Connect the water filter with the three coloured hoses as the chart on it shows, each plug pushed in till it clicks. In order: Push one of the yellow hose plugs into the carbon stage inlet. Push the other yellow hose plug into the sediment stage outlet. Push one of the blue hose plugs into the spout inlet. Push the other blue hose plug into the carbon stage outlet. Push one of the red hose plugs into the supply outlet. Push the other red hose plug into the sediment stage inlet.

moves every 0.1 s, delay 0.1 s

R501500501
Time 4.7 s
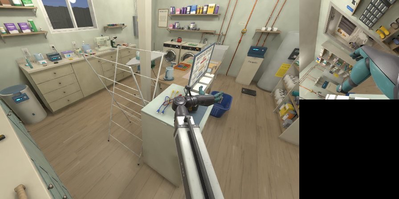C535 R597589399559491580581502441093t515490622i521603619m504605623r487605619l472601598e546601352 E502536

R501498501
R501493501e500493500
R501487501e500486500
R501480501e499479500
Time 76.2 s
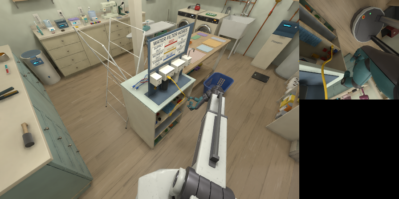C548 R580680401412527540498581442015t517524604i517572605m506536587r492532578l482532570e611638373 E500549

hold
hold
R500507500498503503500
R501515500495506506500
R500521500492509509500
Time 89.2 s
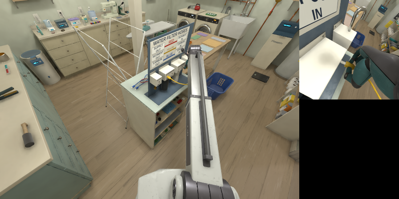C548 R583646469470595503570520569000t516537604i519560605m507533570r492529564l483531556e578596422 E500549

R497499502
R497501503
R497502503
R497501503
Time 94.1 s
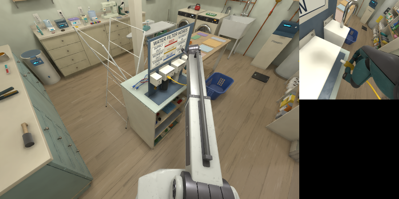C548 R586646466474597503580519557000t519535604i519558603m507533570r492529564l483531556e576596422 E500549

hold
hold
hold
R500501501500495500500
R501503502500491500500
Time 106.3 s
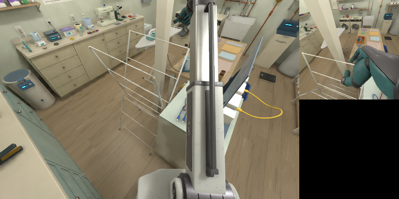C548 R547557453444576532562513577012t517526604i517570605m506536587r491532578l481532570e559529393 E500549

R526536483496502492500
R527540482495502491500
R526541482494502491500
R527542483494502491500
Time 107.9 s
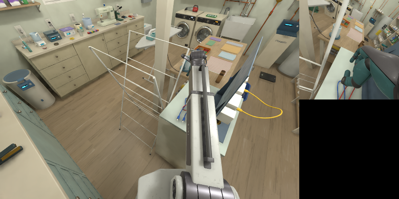C548 R581635430485598510571504571012t517526604i517570605m506536587r491532578l481532570e568588380 E500549

R517548487496503495500
R519548484496504495500
R520547483497503495500
R519546484497503495500
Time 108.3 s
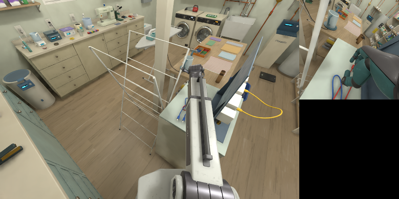C548 R589655424492600505574503567012t517526604i517570605m506536587r491532578l481532570e570605377 E500549

R517546485498503496500
R512543488498502497500
R509538491499502498500
R505532495
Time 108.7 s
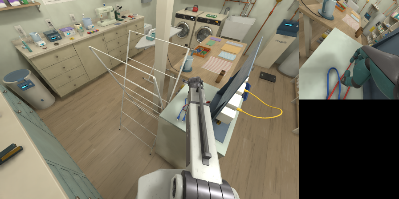C548 R595674418497600503576501565012t517526604i517570605m506536587r491532578l481532570e573621372 E500549

R502525498
R501514499499500499500
hold
hold
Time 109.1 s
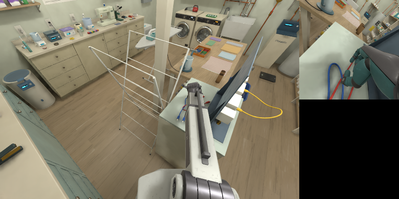C548 R596683417498600502577500564012t517526604i517570605m506536587r491532578l481532570e574630371 E500549

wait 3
R499501501
hold
hold
R501500501
hold
R500501502t500502500i500498500
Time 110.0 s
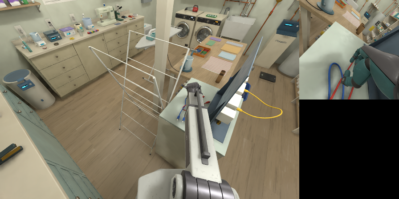C548 R596683417498600502577500564012t517526604i517570605m506536587r491532578l481532570e573630371 E500549

R496504508500502500500t500503499i500497499m500500499r500499499l501500500
R493509514500504500500t500501500i500499500m501500500r500499500
R493515514500504500500i500499500
R495520510t501506498i501493497m500499498r500499497l501500499
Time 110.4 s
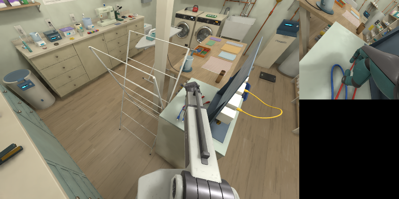C548 R594685420498600502578500562009t517528604i518568605m506536586r491531578l482532570e572631375 E500549

R498522506500501500500t501500500i500499500m499500500r500500499l500500501
R499522502t500502500i500498500l500500501
R500518501t500499501i500502501l500501501
R500513501i500499500m500501501
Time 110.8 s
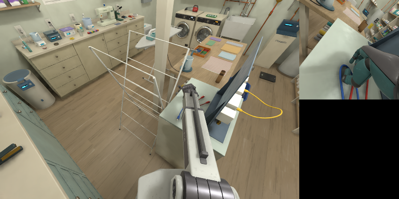C548 R593693422498600502580500560006t518529603i518565604m506536586r491531578l482532570e570639378 E500549

R500507501i500500501
R500505500t500504499i500496499m500500499r500500499l501500499
Rt501510496i502490496m500498496r500499496l502499497
Rt501518492i503484491l502499496
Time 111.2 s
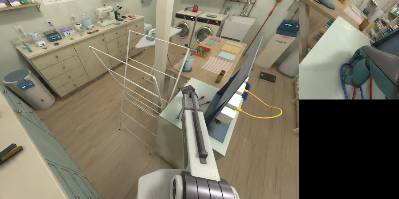C548 R593696423498600502580500560006t518529604i518564604m506536586r491531578l482532570e570641378 E500549

R501504501t503525486i505479485m501498496r500499496l502499496
Rt503521489i504483488m501498496r500499496l502499496
Rm500499496r500499496l501499496
R501499500m500499496r500499496l501499496
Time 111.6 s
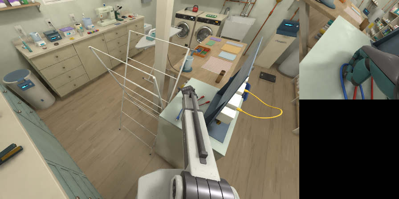C548 R593697423498600502580500560000t518540601i520555601m507534581r492530573l483531565e570642378 E500549

R501496500t503517489i504484488m500499496r500499496l501500497
R502491501t502514491i503485490m500499496r500499496l501500497
R502487502t502510493i503488492m500499496r500499496
R502484503t501507495i502490494m500499496r500500496l500500498
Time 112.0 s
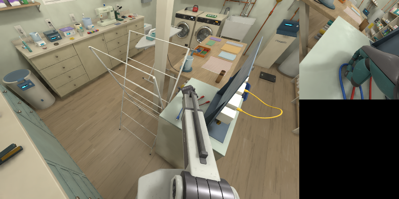C548 R593695422498600502580500560000t518542602i519557603m507532576r492529569l484530560e570640378 E500549

R502485503t501505497i502493496m500500496r500500496
R502491502t500503498i501495497l500501499
R501497502t500502499i500496497m500501498r500500497
R500499501t500501500i500497498m500501500r500501498l500501501
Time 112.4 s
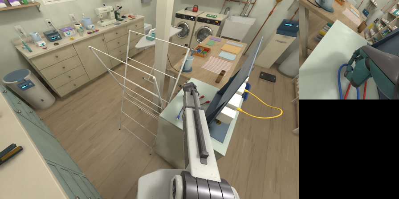C548 R594690423498600502580500560000t518541603i520556604m507532571r492528566l483530557e571636379 E500549

Rt500501500m500501503r500501500l501500504
Rt500501500i500498499m500501506r500501503l500500505
Rm500501507r499501504l500500506
Rt500501500m500501506r499501504l500501506
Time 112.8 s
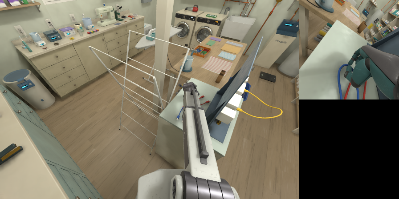C548 R593689423498600502580500560000t518540603i519557604m507533574r492529567l483531559e571635379 E500549

R500505500t500500501i500498499m500501505r499501504l500501505
R499512498m500501504r500500503l500501505
R498516498m499501503r500500502
R499517499i500499499m499501503r500500501
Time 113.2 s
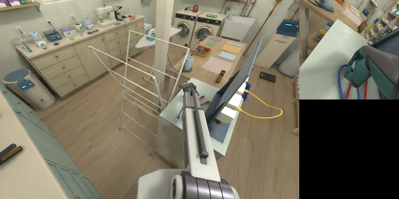C548 R593692423498600502580500560000t517539604i519557604m507534581r491530573l482531565e570637378 E500549

R500513500t500500499i500500499r500500501
R501507501t500497500i500503500m500501503r500500502l500501502
R501503499499504500500t500493501i499507501m500501503r500501503l500501502
R502501496498512499500t500492502i499508502m500501503l500501502
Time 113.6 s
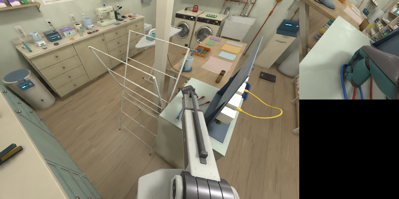C548 R593697423498600502580500560000t517538603i519557603m506535584r492530576l482532567e570642378 E500549

R502501494498517499500t500492502i499508502l500500502
R501501494498519499500t500494502i499506502l500500502
R501502493499520500500t500495501i499505502
R501503493499520500500
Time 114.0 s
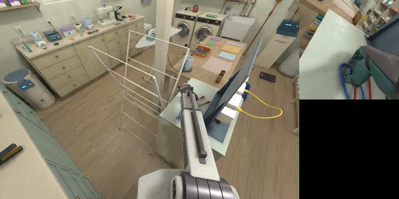C548 R594696420500600500591500542004t518531604i519564604m506536587r491531578l482532570e567641381 E500549

R501504493499519500500t500497500i499503502
R500506494499518500500t500502499i499500500
R500507495499513500500t500509496i501492497m500499497r500499497l501499498
R500508497499507500500t501518492i503485492m500498496r500499496l501499496
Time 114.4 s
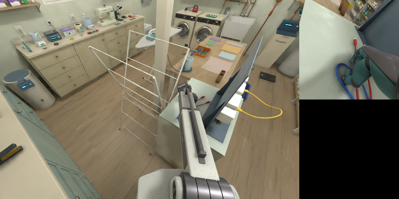C548 R594696418500600501599500516006t518529603i518565603m506536587r491532578l482532570e565642385 E500549

Rt503524488i505479487m500498496r500499496l502499496
Rt503521490i503484490m500498496r500499496l502500496
R502505501t503520490i503485490m500498496r500499496l501500496
Rt503520489m500499496r500499496l501499496
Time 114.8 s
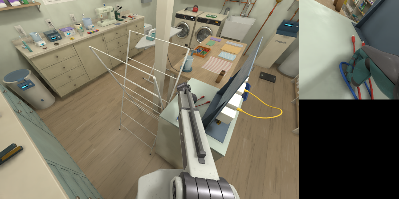C548 R594697417500600500599500510000t518539600i520555600m506534582r492530574l483531565e564642387 E500549

Rt503518490i503485490m501499496r500499496l501499496
Rt503516492i503486492m501499496r500499496l501500496
Rt502513494i502488494m500499496r500499496l500500497
Rt502511495i502491495m500499496r500499496l500500498
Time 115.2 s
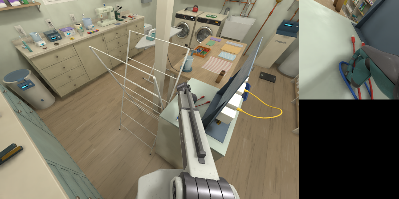C548 R594697417500600501599500510000t517541601i520555601m507532577r492529570l484530560e564642387 E500549

Rt501509497i501493497m500500496r500500496l500500498
Rt501506498i501495498m500500497r500500496
Rt501505499i501496499m500500497
Rt501504500i500498500m500501498r500500497
